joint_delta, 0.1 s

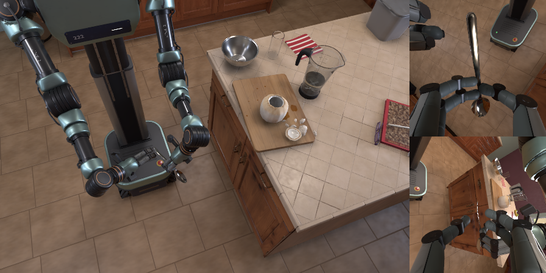R joints 47 -10 34 49 -105 -88, 526 40 193, -45 74 -51, 8 59 80, 26, tips 0 -22 146, 12 21 146, -12 21 146. L joints 34 -4 66 21 -104 -60, 565 116 137, -11 -40 -91, -42 85 -32, 0, tips 0 11 130, 12 -9 130, -12 -4 130. Torso joints 922. Camera 1090 21 1234, -48 21 -85, 35 94 3

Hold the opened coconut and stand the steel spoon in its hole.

R479484515488512503501t500499500i500500501m500500501 L499501502501499500499t500497498i500502499m500504498
